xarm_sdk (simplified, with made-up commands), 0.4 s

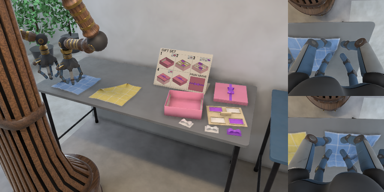R 422 84 98, 1 2 -100, 69 73 3, 48, tips 0 -34 179, 34 0 179, 0 34 179, -34 0 179. L 421 294 97, 0 0 -100, -70 71 0, 48, tips 0 34 179, 34 0 179, 0 -34 179, -34 0 179. Base. Camera -677 -1068 858, 76 39 -52, 45 -89 -3
right.set_servo_cartesian([421.7, 83.6, 98.3, 178.5, -0.5, 136.6])
right.set_gripper_position(208)
right.move_thumb(0.0, -33.7, 178.9)
right.move_index(33.6, 0.0, 178.8)
right.move_middle(0.0, 33.6, 178.8)
right.move_ring(-33.6, 0.0, 178.8)
left.set_servo_cartesian([421.5, 293.7, 97.1, -179.8, 0.0, -135.5])
left.set_gripper_position(209)
left.move_thumb(0.0, 34.0, 178.8)
left.move_index(33.7, 0.0, 178.7)
left.move_middle(0.0, -33.8, 178.7)
left.move_ring(-33.7, 0.0, 178.7)
base.move(0.0, 0.0, 0.0)

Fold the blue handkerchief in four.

right.set_servo_cartesian([418.5, 80.1, 96.7, 180.2, 0.1, 134.6])
right.set_gripper_position(209)
right.move_thumb(0.0, -33.8, 178.9)
right.move_index(33.9, 0.0, 178.9)
right.move_middle(0.0, 33.9, 178.9)
right.move_ring(-33.9, 0.0, 178.9)
left.set_servo_cartesian([421.4, 293.7, 97.2, -179.8, 0.0, -135.5])
left.set_gripper_position(210)
left.move_thumb(0.0, 33.9, 178.8)
left.move_index(33.8, 0.0, 178.4)
left.move_middle(0.0, -33.9, 178.4)
left.move_ring(-33.7, 0.0, 178.4)
